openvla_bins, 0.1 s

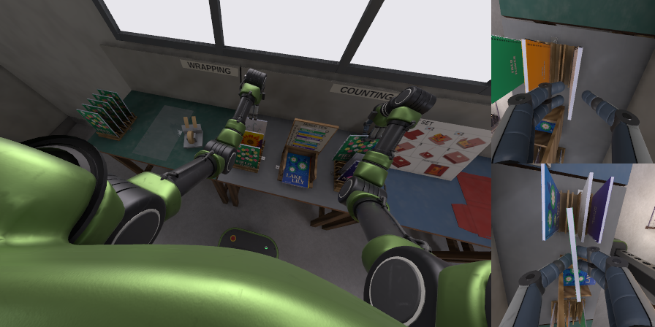R 544 -121 743, 3 59 81, -6 81 -59, 0, tips 0 -7 145, 12 10 146, -12 10 146. L 47 -262 879, -3 57 82, 21 -80 56, 25, tips 0 22 146, 12 -21 147, -12 -21 147. Base. Camera 1693, 0 -47 -88

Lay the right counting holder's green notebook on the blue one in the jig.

111 131 122 127 128 101 0 128 128 128 128 128 128 128 128 128 128 128 128 128 128 128 52 128 128 128 128 128 128 128 128 128 128 128 128
